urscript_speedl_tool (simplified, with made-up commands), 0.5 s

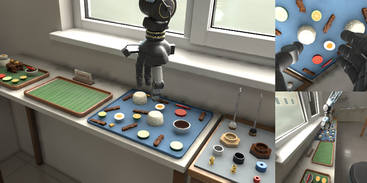R 53 410 841, -2 99 10, -20 -11 97, 71, tips 0 -48 176, 30 46 178, 0 46 178, -30 46 178. Camera 1336, 1 45 89, 100 -2 0

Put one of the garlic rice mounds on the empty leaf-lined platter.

speedl(in_tool([0.055, 0.134, 0.099, -0.01, -0.08, 0.71]), a=5)
rq_move(137)
set_thumb([0.000, 0.000, 0.000])
set_index([0.000, 0.000, 0.000])
set_middle([0.000, 0.000, 0.000])
set_ring([0.000, 0.000, 0.000])
